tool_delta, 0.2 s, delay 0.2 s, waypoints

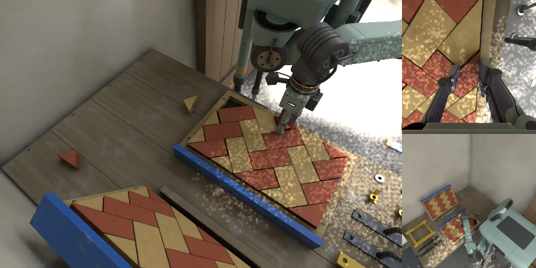R 224 543 382, -1 100 0, 59 0 81, 34. Base. Camera 1454, -1 84 54, 100 1 0

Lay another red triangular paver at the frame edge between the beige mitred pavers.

R500500500500500500515 B500500500
